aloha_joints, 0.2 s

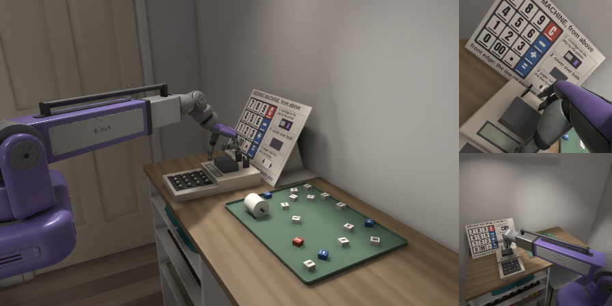R joints -29 87 108 -23 -58 40, 672 299 104, -1 0 -100, 100 -7 -1, 66, tips 15 -10 122, 16 103 119, 6 37 90, -8 31 79, -18 32 70. Torso joints 695. Base. Camera 163 -818 558, 40 85 -34, 90 -44 -4
[-0.514, 1.523, 0.108, -0.394, -1.004, 0.705, 0.70, 0.015, -0.010, 0.122, 0.016, 0.103, 0.119, 0.006, 0.037, 0.090, -0.008, 0.031, 0.079, -0.018, 0.032, 0.070, 0.695, 0.000, 0.000, 0.000]

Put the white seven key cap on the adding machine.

[-0.503, 1.532, 0.110, -0.411, -1.020, 0.744, 0.63, 0.015, -0.005, 0.122, 0.016, 0.099, 0.120, 0.007, 0.036, 0.087, -0.008, 0.031, 0.078, -0.018, 0.032, 0.071, 0.695, 0.000, 0.000, 0.000]
